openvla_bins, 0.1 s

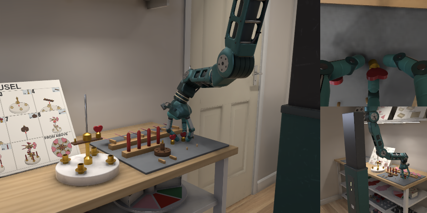R 94 124 1153, 15 94 32, 96 -21 17, 33, tips 0 -24 152, 22 13 153, -22 13 153. Base. Camera 1162, 0 -98 -18

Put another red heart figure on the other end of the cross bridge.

128 128 128 128 128 128 52 128 130 128 126 126 128 131 126 128 128 128 128
